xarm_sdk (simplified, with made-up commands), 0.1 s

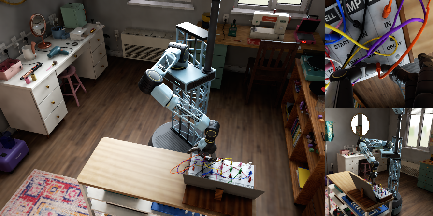R 299 594 61, 4 -6 -100, 22 -97 6, 7, tips 0 -17 157, 30 108 170, 0 13 159, -30 108 170. Base. Camera 1189 1318 1410, -46 -62 -63, -80 60 0
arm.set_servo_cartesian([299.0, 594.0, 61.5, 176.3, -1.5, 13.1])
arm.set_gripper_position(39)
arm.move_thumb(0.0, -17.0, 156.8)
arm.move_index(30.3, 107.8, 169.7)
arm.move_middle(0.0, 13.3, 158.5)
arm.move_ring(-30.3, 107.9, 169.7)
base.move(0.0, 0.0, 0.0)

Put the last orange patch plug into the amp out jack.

arm.set_servo_cartesian([299.3, 593.8, 58.9, 176.3, -1.4, 13.0])
arm.set_gripper_position(119)
arm.move_thumb(0.0, -24.0, 157.8)
arm.move_index(30.3, 122.9, 158.6)
arm.move_middle(0.0, 21.9, 160.1)
arm.move_ring(-30.3, 122.7, 159.0)
